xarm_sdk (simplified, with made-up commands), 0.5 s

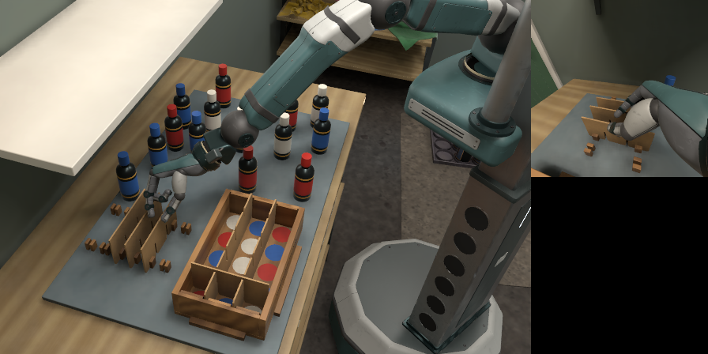R 262 761 909, -34 58 -74, 86 51 0, 5, tips 15 32 124, 15 62 126, 7 43 74. Base. Camera -409 1058 1690, 55 -47 -69, -62 -78 4
arm.set_servo_cartesian([262.0, 760.8, 908.7, -179.9, -42.6, 120.5])
arm.set_gripper_position(47)
arm.move_thumb(15.1, 32.2, 124.2)
arm.move_index(15.3, 61.6, 125.5)
arm.move_middle(6.7, 43.5, 73.8)
base.move(0.0, 0.0, 0.0)

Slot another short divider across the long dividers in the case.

arm.set_servo_cartesian([261.9, 760.6, 889.6, -180.5, -42.9, 120.8])
arm.set_gripper_position(0)
arm.move_thumb(15.1, 36.2, 124.2)
arm.move_index(16.3, 56.6, 125.5)
arm.move_middle(6.6, 42.9, 73.3)
